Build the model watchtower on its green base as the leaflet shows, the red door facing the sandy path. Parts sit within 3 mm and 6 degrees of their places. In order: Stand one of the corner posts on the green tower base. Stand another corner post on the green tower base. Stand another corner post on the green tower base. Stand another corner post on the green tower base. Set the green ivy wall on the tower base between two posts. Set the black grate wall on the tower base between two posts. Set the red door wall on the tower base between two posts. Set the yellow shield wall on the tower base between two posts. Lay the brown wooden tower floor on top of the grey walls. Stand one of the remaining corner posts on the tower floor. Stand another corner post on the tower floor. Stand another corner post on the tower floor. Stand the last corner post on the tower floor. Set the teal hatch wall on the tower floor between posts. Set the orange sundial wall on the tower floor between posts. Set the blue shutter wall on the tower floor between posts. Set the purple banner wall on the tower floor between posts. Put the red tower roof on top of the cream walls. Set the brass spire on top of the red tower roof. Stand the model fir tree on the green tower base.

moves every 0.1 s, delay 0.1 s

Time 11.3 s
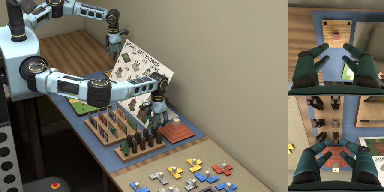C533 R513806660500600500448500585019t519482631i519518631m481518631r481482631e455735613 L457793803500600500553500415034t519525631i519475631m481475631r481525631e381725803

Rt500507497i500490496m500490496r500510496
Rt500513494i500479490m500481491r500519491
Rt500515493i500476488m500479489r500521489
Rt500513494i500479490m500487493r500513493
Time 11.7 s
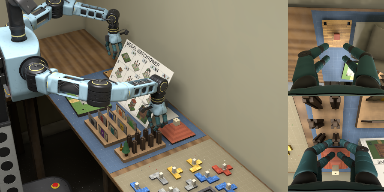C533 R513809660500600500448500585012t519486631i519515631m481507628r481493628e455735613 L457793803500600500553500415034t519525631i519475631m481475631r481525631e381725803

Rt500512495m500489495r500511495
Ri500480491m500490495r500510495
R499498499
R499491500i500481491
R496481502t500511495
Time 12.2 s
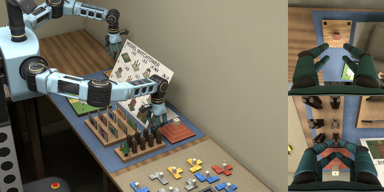C533 R513809660500600500448500585012t519486630i519514631m481506628r481494628e455735613 L457793803500600500553500415034t519525631i519475631m481475631r481525631e381725803

R488471510500498500500
R476465520500495500500m500491495r500509495
R464465531500491500500t500512495i500480490m500490494r500510494
R455468540500486500500t500513495i500479490m500488494r500512494
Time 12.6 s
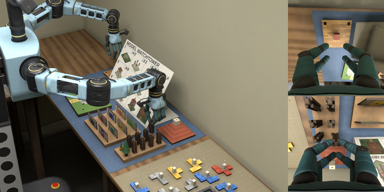C533 R509801664500600500445500584012t519486630i519514631m481506628r481494628e454733611 L457793803500600500553500415034t519525631i519475631m481475631r481525631e381725803

R449474545500483500500i500478489m500487493r500513493
R445479548500479501500t500514494i500477489
R443483550500477501500
R442486551500475501500
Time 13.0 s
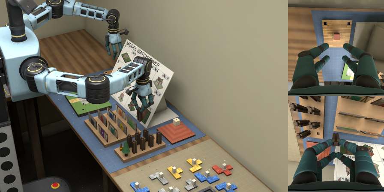C533 R495793677501600500432501573011t519486630i519514631m481506627r481494627e454730611 L457793803500600500553500415034t519525631i519475631m481475631r481525631e381725803

R441488551500473501500
R441490551500472501500e510493528
R441492551500471501500e511493535
R441494552500470501500e511494540
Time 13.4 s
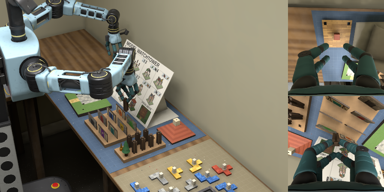C533 R477789692501600500414501552011t519486630i519514631m481506627r481494627e456728617 L457793803500600500553500415034t519525631i519475631m481475631r481525631e381725803

R442496551500469501500e510496544
R441497551500469501500e508495548
R442499551501469501500
R441500551501470501500
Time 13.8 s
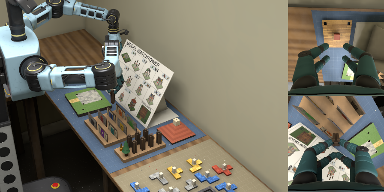C533 R460788707500600499402501522011t519486630i519514631m481506627r481494627e459726629 L457793804500600500553500415034t519525631i519475631m481475631r481525631e381724803

R442501551501470501500
R442502550501471500500
R442504550501473500500
R442506550501474500500
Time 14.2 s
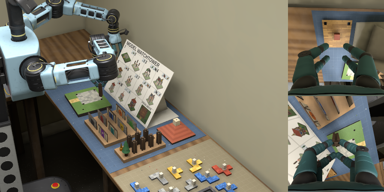C533 R442789723500600499400500491011t519486630i519514631m481506627r481494627e459726646 L457793804500600500553500415034t519525631i519475631m481475631r481525631e381724803

R442508550500476501500
R442511550500478501500
R443514549501480501500
R445518548501483500500
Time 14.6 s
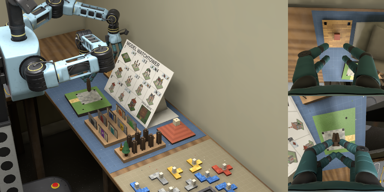C533 R425791738500600499406500467011t519486630i519514631m481506627r481494627e454727666 L457793804500600500553500415034t519525631i519475631m481475631r481525631e381724803

R450523543501488500500
R458527536
R470529525
R481528515
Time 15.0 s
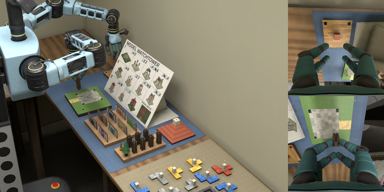C533 R410798751500600498411499455011t519486630i519514631m481506627r481494627e445731682 L457793804500600500553500415034t519525631i519475631m481475631r481525631e381724803

R491521507
R496513502
hold
R499502500501500500500
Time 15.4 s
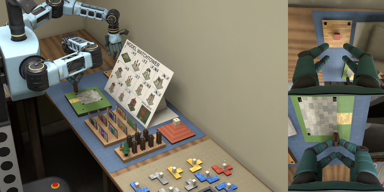C533 R407805753500600499411500454011t519486630i519514631m481506627r481494627e441735687 L457793804500600500553500415034t519525631i519475631m481475631r481525631e381724803

hold
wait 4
R500499498
R501500497
hold
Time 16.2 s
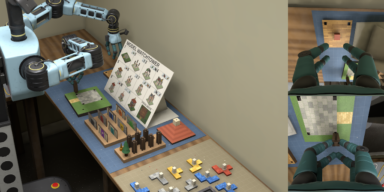C533 R406805754500600500411500454011t519486630i519514631m481506627r481494627e441735687 L457793804500600500553500415034t519525631i519475631m481475631r481525631e381724803

hold
hold
hold
R500502499499500501500
R501505499
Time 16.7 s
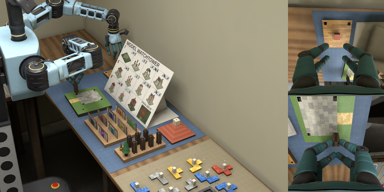C533 R407805753500600500411500454011t519486630i519514631m481506627r481494627e441735687 L457793804500600500553500415034t519525631i519475631m481475631r481525631e381724803

R501507499
R501508499499499501500
R500508498
R500508498
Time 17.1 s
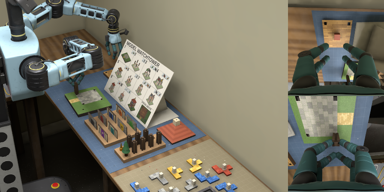C533 R407807753499600498411498454011t519486630i519514631m481506627r481494627e441737687 L457793804500600500553500415034t519525631i519475631m481475631r481525631e381724803

R499505498500500500500
R499503499
hold
hold
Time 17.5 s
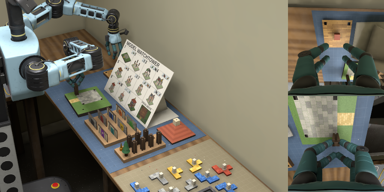C533 R407809753499600498411498454011t519486630i519514631m481506627r481494627e441738687 L457793804500600500553500415034t519525631i519475631m481475631r481525631e381724803

Rt500513495i500477488
hold
Rt500510496i500482491m500490495r500510495
R500499499t500504499i500494498m500497499r500503499
Rt500499500i500501500m500501500r500499500
Rt500497500i500503500m500503500r500497500
Rt500495500i500504500m500505500r500495500
hold
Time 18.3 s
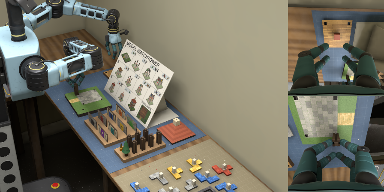C533 R407809753499600498411498454016t519484630i519516631m481507628r481493628e441738687 L457793804500600500553500415034t519525631i519475631m481475631r481525631e381724803

R499499498t500498500m500506501r500494501
Rt500499500i500502500m500507502r500493502
Rm500507502r500493502
R500497499m500506502r500494502
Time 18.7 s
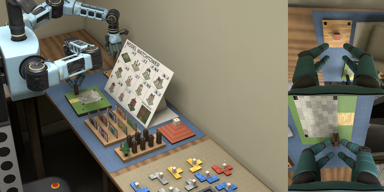C533 R407809753499600498411498454022t519481630i519519631m481514629r481486629e441738687 L457793804500600500553500415034t519525631i519475631m481475631r481525631e381724803

R500488499t500499500
R501479498t500499501m500503501r500497501
R506475492
R514477484500501500500m500500501r500500501
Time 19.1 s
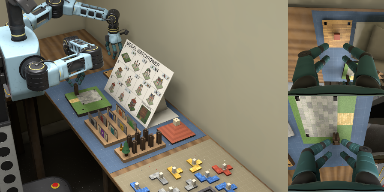C533 R407806753499600498411498454024t519480631i519520631m481519631r481481631e441736687 L457793804500600500553500415034t519525631i519475631m481475631r481525631e381724803

R527481472500504500500t500504499i500494499m500494499r500506499
R539485461500508500500t500501500i500500501m500499500r500501500
R548488453500513500500t500501500i500499500
R552491449500517500500i500501500
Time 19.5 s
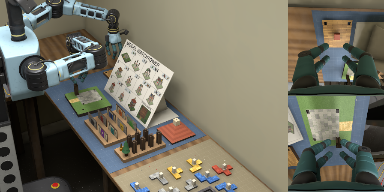C533 R414800747499600498410498457020t519482631i519518631m481517631r481483631e447733680 L457793804500600500553500415034t519525631i519475631m481475631r481525631e381724803

R553493447500520500500
R554494446499522500500 L499499499
R554495446499524500500
R555496445499526499500
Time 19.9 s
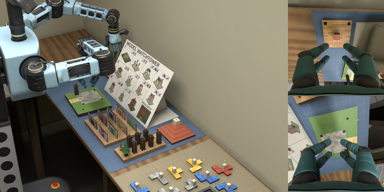C533 R430798733498600500403498474021t519481631i519519631m481519631r481482631e456730662 L457793804500600500553500415034t519525631i519475631m481475631r481525631e381724803

R555497445499527499500
R555497445499528499500
R555498446500529499500
R555498446500530499500e496498446
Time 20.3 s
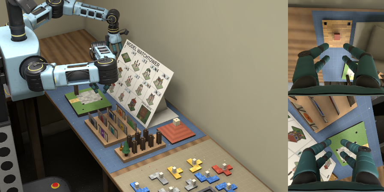C533 R447796717498600500400498501021t519481631i519519631m481519631r481481631e460729642 L457793804500600500553500415034t519525631i519475631m481475631r481525631e381724803

R554499446500531499500e493497450
R554499446499531500500
R554499446499530500500
R555499446499529499500
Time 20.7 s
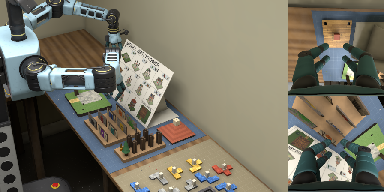C533 R464796701499600501405499532021t519481631i519519631m481519631r481481631e458729626 L457793804500600500553500415034t519525631i519475631m481475631r481525631e381724803

R554500446499529499500
R554500446499528499500
R554501447499527499500
R554501447500525499500
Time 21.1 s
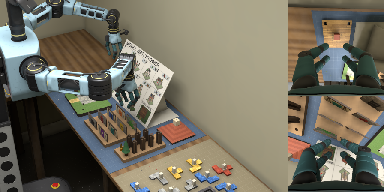C533 R481796686499600500419499559021t519481631i519519631m481519631r481481631e455729614 L457793803500600500553500415034t519525631i519475631m481475631r481525631e381724803

R554502447500523499500
R554502447500521499500
R554503447499518499500
R553505448499514499500e502502504
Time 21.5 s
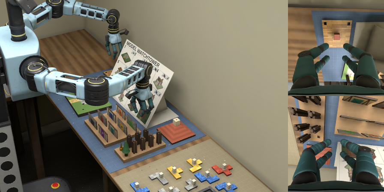C533 R498797670499600501437499578021t519481631i519519631m481519631r481481631e453731609 L457793803500600500553500415034t519525631i519475631m481475631r481525631e381724803

R548506452499509499500
R542508459
R530510470
R519512482
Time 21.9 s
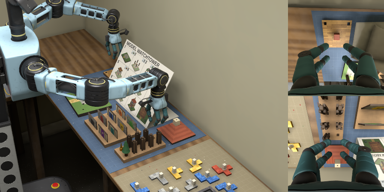C533 R514799655499600500447499585021t519481631i519519631m481519631r481481631e453732610 L457793803500600500553500415034t519525631i519475631m481475631r481525631e381724803

R510510491
hold
hold
hold
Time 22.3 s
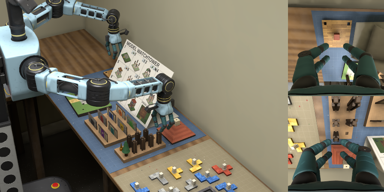C533 R519802651499600500447500585021t519481631i519519631m481519631r481481631e454733612 L457793803500600500553500415034t519525631i519475631m481475631r481525631e381724803

R499500500
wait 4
R498499502
hold
hold
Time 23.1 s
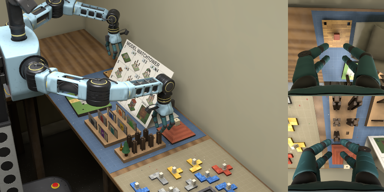C533 R519802651500600500447500585021t519481631i519519631m481519631r481481631e454733612 L457793803500600500553500415034t519525631i519475631m481475631r481525631e381724803

R498499501
hold
R498499500
hold
R498501500
R498508500
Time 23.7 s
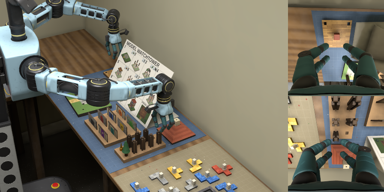C533 R519802651500600500447500585021t519481631i519519631m481519631r481481631e454733612 L457793803500600500553500415034t519525631i519475631m481475631r481525631e381724803

R498516500
R499522500
R499524500t500505500i500496500m500495500r500505500
R499519500
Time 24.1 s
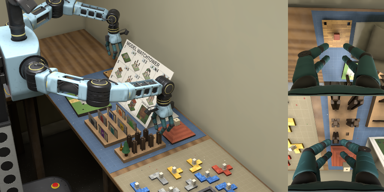C533 R519806651500600500447500585021t519481631i519519631m481519631r481481631e454735612 L457793803500600500553500415034t519525631i519475631m481475631r481525631e381724803

R498512499t500505500i500496500m500495500r500505500
Rt500501500i500499500m500499500r500501500
Rt500509496i500487495m500488495r500512495
Rt500516492i500475488m500477488r500523488
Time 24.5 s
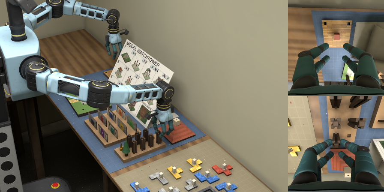C533 R519811651500600500447500585015t519485631i519516631m481514631r481486631e455737613 L457793803500600500553500415034t519525631i519475631m481475631r481525631e381724803

R499500500t500517491i500473486m500477487r500523487
Rt500516493i500475487m500484491r500516491
Rt500514494i500476488m500486492r500514492
R499498500
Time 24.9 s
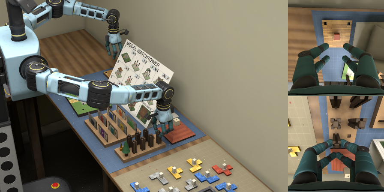C533 R519811651500600500447500585011t519488630i519515630m481505627r481495627e455737613 L457793803500600500553500415034t519525631i519475631m481475631r481525631e381724803

R498492501i500476489m500486493r500514493
R495486505
R487481516
R478479529500501500500
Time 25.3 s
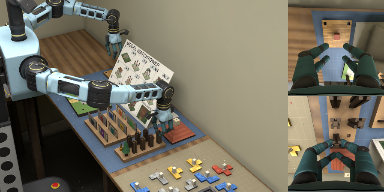C533 R519810651500600500447500585011t519488630i519515631m481505628r481495628e454736613 L457793803500600500553500415034t519525631i519475631m481475631r481525631e381724803

R469479542t500513495i500477489m500487493r500513493
R462481551500501500500i500478490
R459483556m500488494r500512494e504490510
R456486559500501500500t500512495i500479490m500489494r500511494e506490515
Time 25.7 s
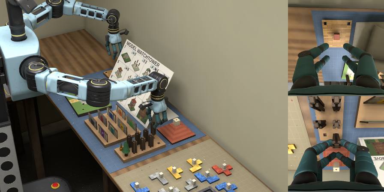C533 R511804661500600500448500585012t519487630i519515631m481505628r481495628e454734612 L457793803500600500553500415034t519525631i519475631m481475631r481525631e381724803

R455487560i500480491m500489495r500511495
R455488560m500490495r500510495
R455489560501501501500t500511496i500481492
R455490560501502501500
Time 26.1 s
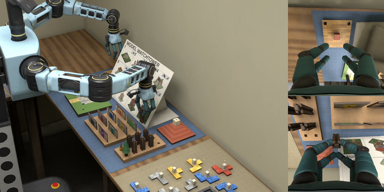C533 R498800679501600499449501586012t519487630i519515631m481506628r481494628e456731616 L457793803500600500553500415034t519525631i519475631m481475631r481525631e381724803

R455491560m500491495r500509495
R455492560i500482492m500491496r500509496
R455493560500501500500t500511496m500492496
R455494559500501500500t500510496i500483493r500508496e506496548
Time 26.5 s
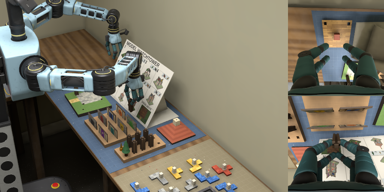C533 R485797697500600500450500587012t519487631i519515631m481506628r481494628e459730626 L457793803500600500553500415034t519525631i519475631m481475631r481525631e381724803

R455495560500502500500e503494550
R456495560m500493496
R456496560i500484493r500507496
R456497559501501500500
